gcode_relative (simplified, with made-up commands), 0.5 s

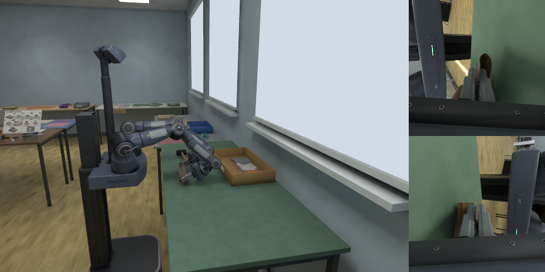R 405 -168 45, -90 5 -43, -43 2 90, 4. L 418 72 46, -90 5 -43, 43 -2 -90, 4. Base. Camera 260 -1587 688, 19 95 -25, 98 -19 0

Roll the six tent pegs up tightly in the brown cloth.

T1 G91 G1 X1.6 Y0.2 Z-0.7 A-0.1 B-0.5 C0.5 S0.0
T2 G91 G1 X2.7 Y0.4 Z-0.9 A0.0 B0.0 C0.0 S0.0
